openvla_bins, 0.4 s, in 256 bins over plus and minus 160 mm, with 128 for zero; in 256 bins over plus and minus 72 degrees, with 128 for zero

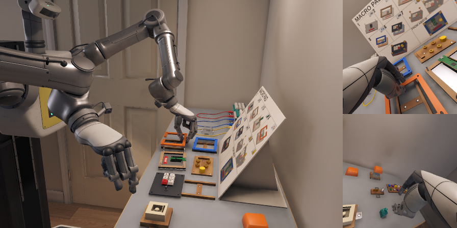R -97 148 580, 26 96 12, 67 -9 -74, 19, tips 15 26 134, 16 76 136, 7 47 80, -11 44 71. L 57 100 1156, -1 96 30, -99 -5 11, 6, tips 17 -38 134, 26 -60 136, 6 -61 135, -11 -46 61. Base. Camera 481, 2 -95 -30

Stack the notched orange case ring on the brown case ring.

128 128 128 128 128 128 47 128 128 128 128 128 128 128 128 128 128 128 128 126 115 120 128 99 120 0 128 128 128 128 128 128 128 128 128 128 128 128 128 128 128
